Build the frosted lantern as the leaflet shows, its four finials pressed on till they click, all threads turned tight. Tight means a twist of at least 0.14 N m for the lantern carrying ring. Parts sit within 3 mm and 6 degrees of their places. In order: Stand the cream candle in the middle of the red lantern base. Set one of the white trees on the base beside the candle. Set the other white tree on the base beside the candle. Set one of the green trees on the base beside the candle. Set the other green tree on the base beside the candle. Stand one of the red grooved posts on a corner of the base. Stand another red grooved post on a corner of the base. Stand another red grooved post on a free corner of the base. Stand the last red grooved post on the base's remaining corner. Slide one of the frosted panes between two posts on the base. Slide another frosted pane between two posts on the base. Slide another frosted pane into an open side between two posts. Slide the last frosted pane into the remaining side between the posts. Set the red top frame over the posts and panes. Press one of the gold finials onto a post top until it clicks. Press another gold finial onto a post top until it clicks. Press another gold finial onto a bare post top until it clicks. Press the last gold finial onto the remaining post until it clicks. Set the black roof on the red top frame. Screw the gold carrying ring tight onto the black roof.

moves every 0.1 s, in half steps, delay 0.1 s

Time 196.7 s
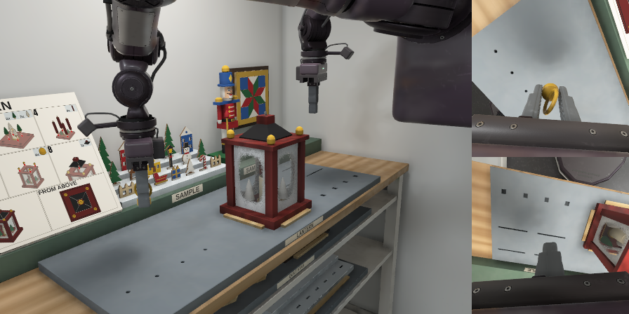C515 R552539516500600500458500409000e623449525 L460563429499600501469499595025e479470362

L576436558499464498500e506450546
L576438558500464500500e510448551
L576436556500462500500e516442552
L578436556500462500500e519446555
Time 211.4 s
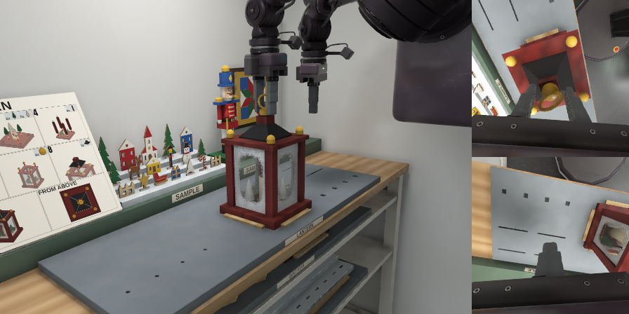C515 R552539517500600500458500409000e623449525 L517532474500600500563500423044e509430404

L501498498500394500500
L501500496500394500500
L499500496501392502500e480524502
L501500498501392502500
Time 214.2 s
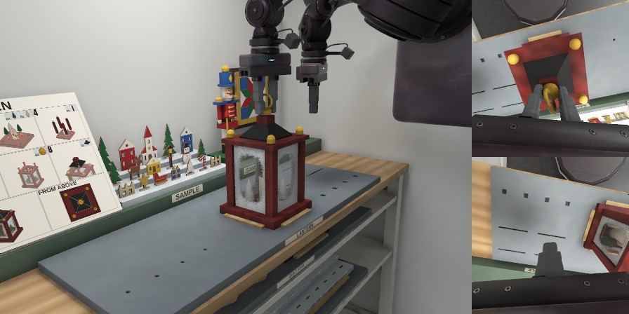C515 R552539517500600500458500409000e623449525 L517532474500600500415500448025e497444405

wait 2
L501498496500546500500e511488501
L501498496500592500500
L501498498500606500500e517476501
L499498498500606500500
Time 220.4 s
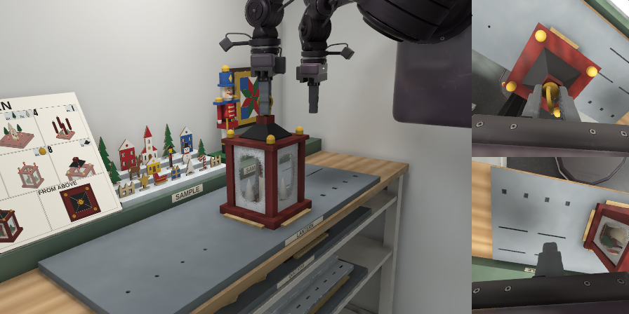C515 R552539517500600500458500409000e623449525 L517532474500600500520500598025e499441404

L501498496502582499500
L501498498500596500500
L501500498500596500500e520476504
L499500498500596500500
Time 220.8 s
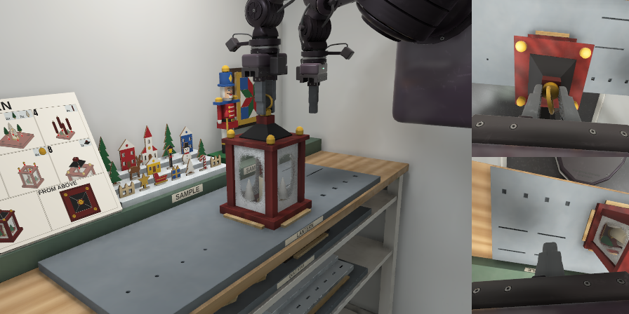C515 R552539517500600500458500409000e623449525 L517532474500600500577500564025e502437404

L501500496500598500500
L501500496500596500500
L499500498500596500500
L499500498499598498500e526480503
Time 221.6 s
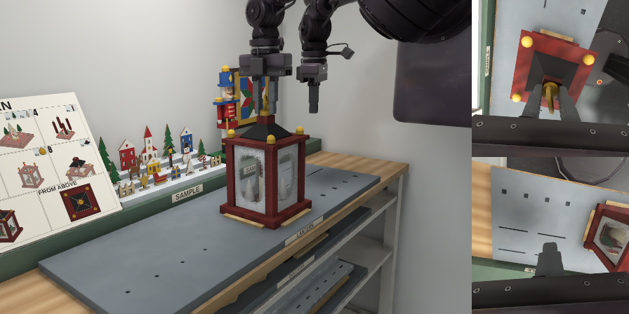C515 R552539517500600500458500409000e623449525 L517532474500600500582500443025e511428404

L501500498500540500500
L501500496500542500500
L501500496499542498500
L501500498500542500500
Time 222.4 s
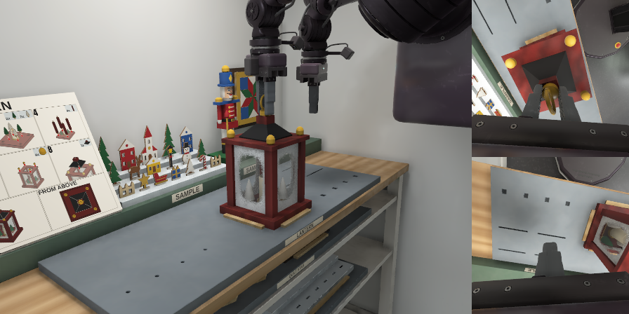C515 R552539517500600500458500409000e623449525 L517532474500600500534500406025e516425404

hold
hold
L501500498500502500500
hold
L501500498500502500520
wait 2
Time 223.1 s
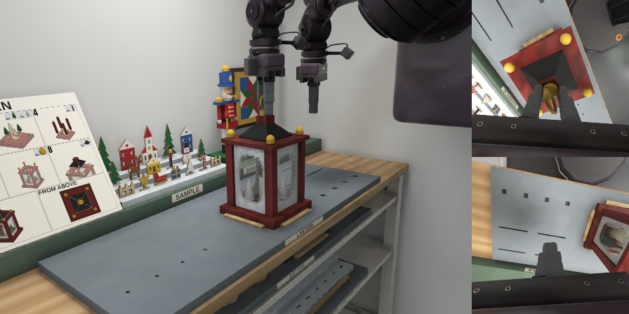C515 R552539517500600500458500409000e623449525 L517532474500600500530500405025e516425404

hold
hold
hold
hold
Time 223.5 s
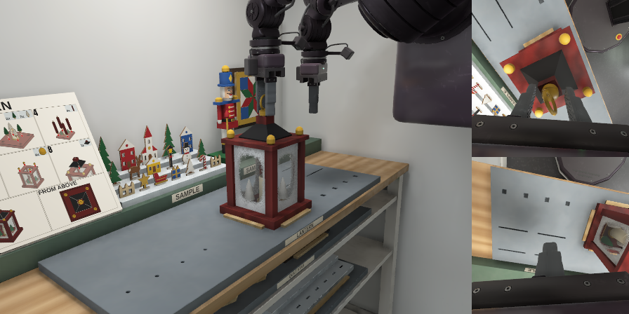C515 R552539517500600500458500409000e623449525 L517532474500600500530500405045e516425404

hold
L501474496
L499446496
L499424496
L500416492e511480474
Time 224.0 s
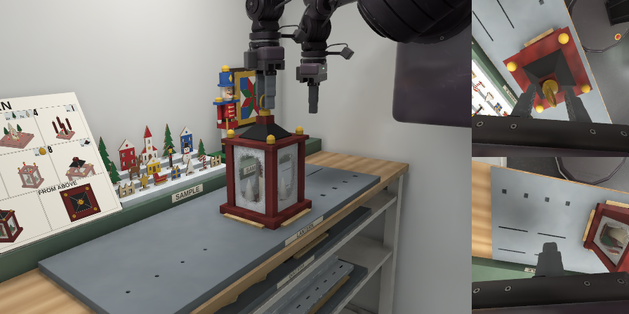C515 R552539517500600500458500409000e623449525 L517525474500600500530500405045e519421400

L489428476e489490466
L473452454e469500455
L457482428e448512441
L444506406e436524428
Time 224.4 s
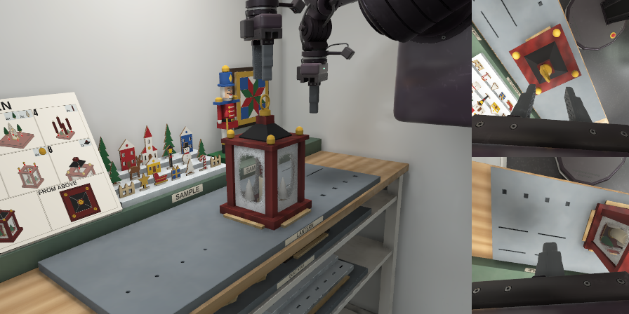C515 R552539517500600500458500409000e623449525 L513511467499600500530500405045e513420388

L441518397e434534420
L441520397e448534418
L445520404e459534423
L453516416e466534431
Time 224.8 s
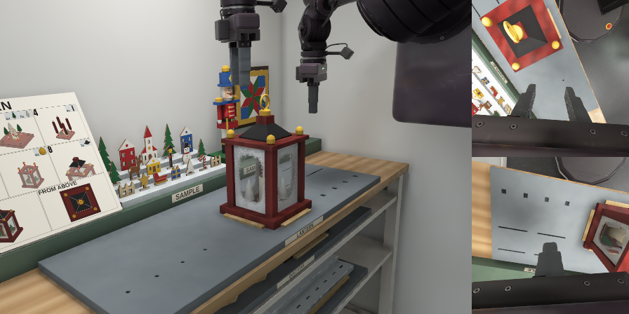C515 R552539516500600500458500409000e623449525 L500515446500600500530500405045e501428369

L465512435
L475510453
L489504476
L498500492
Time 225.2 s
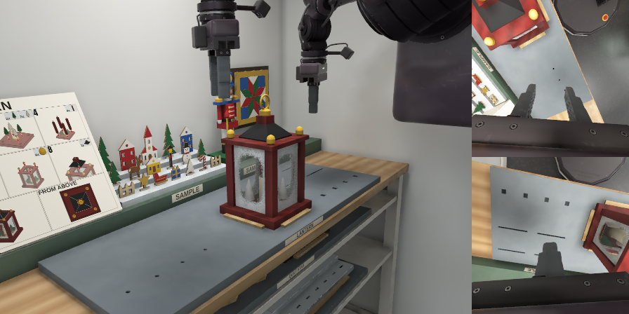C515 R552539516500600500458500409000e623449525 L493518433500600500530500405045e498432359

hold
hold
hold
hold
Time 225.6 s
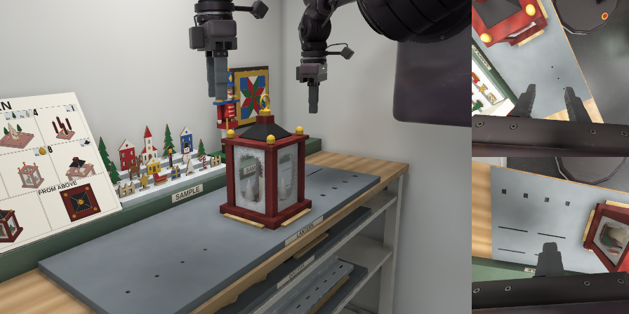C515 R552539516500600500458500409000e623449525 L493518433500600500530500405045e498432359

R501498498500500500540
R501498498500500500540
R502498499500500500540
R502500499500500500540
R501500498501500502536
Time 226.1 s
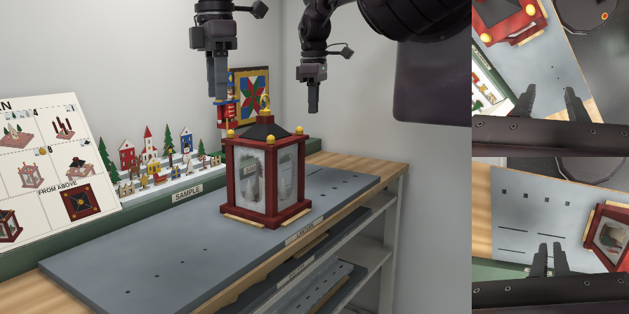C515 R552539516500600500458500409024e623449525 L493518433500600500530500405045e498432359

hold
hold
R502498499
hold
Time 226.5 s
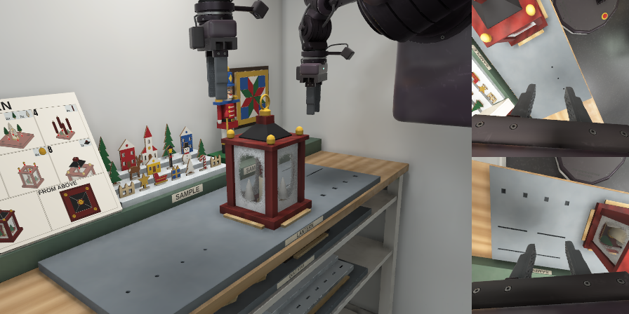C515 R552539516499600500458500409045e624449525 L493518433500600500530500405045e498432359

hold
hold
hold
hold
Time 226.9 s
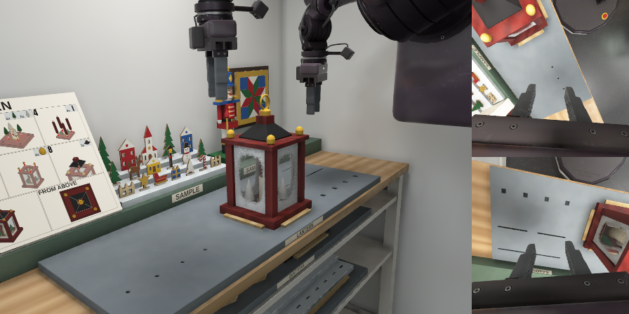C515 R552539516499600500458500409045e624449525 L493518433500600500530500405045e498432359

hold
hold
hold
hold
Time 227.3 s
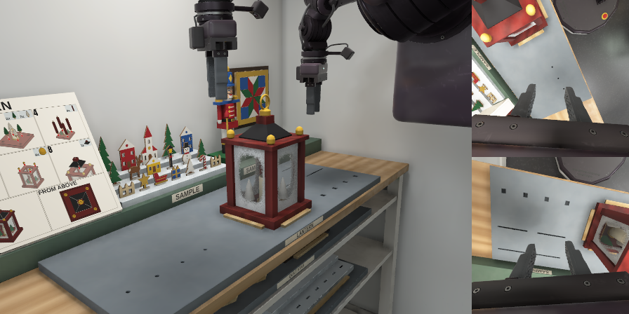C515 R552539516499600500458500409045e624449525 L493518433500600500530500405045e498432359

done
